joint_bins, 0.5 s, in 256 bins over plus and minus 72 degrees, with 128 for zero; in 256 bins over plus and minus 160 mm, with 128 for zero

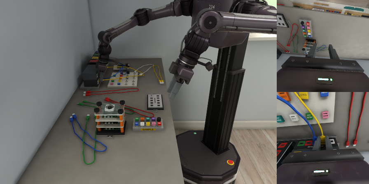R joints 72 43 -90 52 -63 -10 127, 610 -407 46, 18 -11 -98, 49 87 0, 15. L joints 93 65 -88 100 -72 -1 97, 552 296 250, 34 -17 -92, 47 88 1, 40. Torso joints 781. Base. Camera 989 882 640, -40 -79 -47, -88 47 -3

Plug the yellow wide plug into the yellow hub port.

127 132 129 136 126 126 131 0 128 129 128 129 128 128 128 93 128 128 128 128
